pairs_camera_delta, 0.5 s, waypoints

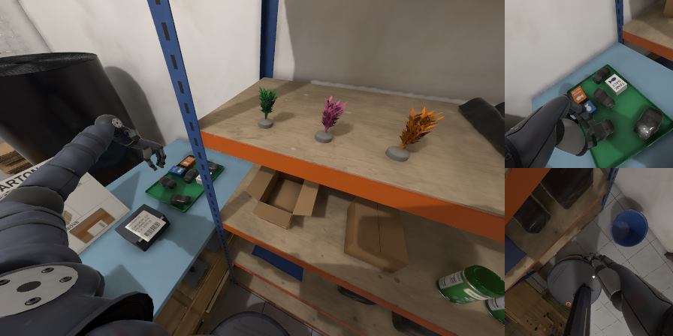R 376 539 287, -83 14 53, 47 70 54, 30, tips 56 104 74, 27 144 97, 4 153 102, -18 145 97, -40 122 85. L -404 -9 724, 4 89 46, -50 42 -76, 13, tips 15 -31 124, 21 -57 125, 4 -60 125, -13 -60 121, -28 -80 109. Base. Head 17 43. Camera 1401, 0 -73 -68

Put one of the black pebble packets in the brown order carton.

R: position x=+0 y=+1 z=+0 grip=-1 thumb thumb_x=+0 thumb_y=+0 thumb_z=+0 middle middle_x=+0 middle_y=+0 middle_z=+0 little little_x=+0 little_y=+0 little_z=+0 | L: position x=+0 y=+0 z=+0 grip=-13 thumb thumb_x=+0 thumb_y=-6 thumb_z=+0 index index_x=+0 index_y=+6 index_z=+0 middle middle_x=+0 middle_y=+8 middle_z=+0 ring ring_x=+0 ring_y=+7 ring_z=+0 little little_x=+0 little_y=+13 little_z=+0 | base forward=+0 left=+0 turn_left=+0.0 | head pan=-0.1 tilt=+0.0
